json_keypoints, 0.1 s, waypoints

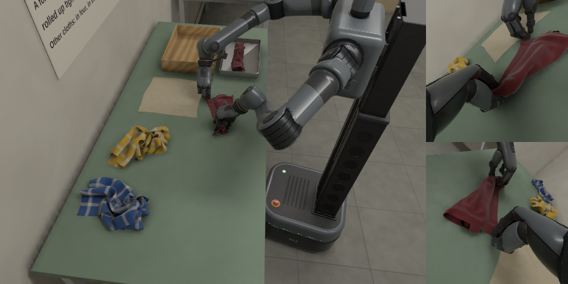R 581 21 20, 2 -10 -100, -22 97 -10, 1, tips 17 39 123, 24 57 126, 6 56 125, -13 41 60. L 438 189 17, 1 0 -100, -100 -9 -1, 6, tips 18 -37 123, 25 -60 125, 6 -59 124, -13 -41 61. Base. Camera 164 1127 963, 23 -64 -73, -94 -34 1
{"right": {"points": [578.8, 32.8, 139.7, 583.8, 10.9, 21.4, 579.0, 31.5, 19.3], "thumb": [16.9, 38.9, 122.8], "index": [24.4, 57.4, 125.6], "middle": [5.6, 56.0, 124.8], "ring": [-13.3, 41.4, 60.2]}, "left": {"points": [437.4, 189.1, 137.1, 425.1, 187.9, 17.0, 450.9, 190.2, 17.2], "thumb": [17.5, -36.8, 123.3], "index": [24.6, -59.6, 124.7], "middle": [5.6, -58.9, 124.4], "ring": [-13.3, -40.9, 60.6]}, "base": [0.0, 0.0, 0.000]}

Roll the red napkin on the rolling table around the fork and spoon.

{"right": {"points": [578.6, 32.2, 146.7, 587.4, -6.1, 29.9, 574.8, 48.3, 24.5], "thumb": [17.0, 20.3, 123.5], "index": [25.8, 73.5, 124.8], "middle": [5.6, 72.7, 124.3], "ring": [-13.3, 40.4, 65.6]}, "left": {"points": [436.9, 189.0, 138.5, 409.2, 186.8, 18.2, 467.2, 191.3, 18.8], "thumb": [16.4, -18.9, 123.1], "index": [26.5, -74.1, 124.1], "middle": [5.6, -74.8, 123.9], "ring": [-13.3, -40.2, 66.0]}}
